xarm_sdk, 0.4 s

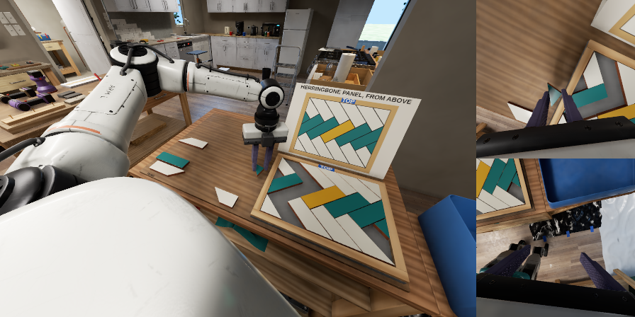R 345 -293 252, 0 0 -100, 0 -100 0, 128. L 473 301 83, -1 0 -100, 79 -62 -1, 31. Base. Head 46 42. Camera 128 60 493, 52 53 -67, 72 -70 0
right.set_servo_cartesian([345.2, -293.1, 251.8, 180.0, -0.1, 0.0])
right.set_gripper_position(850)
left.set_servo_cartesian([472.8, 301.1, 82.8, -179.6, 0.1, 52.0])
left.set_gripper_position(209)
base.move(0.0, 0.0, 0.0)
head.move(45.8, 42.0)

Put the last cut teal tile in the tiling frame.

right.set_servo_cartesian([345.2, -293.0, 251.9, 180.0, 0.0, 0.0])
left.set_servo_cartesian([528.0, 255.0, 65.4, -180.1, -0.2, 23.7])
left.set_gripper_position(0)
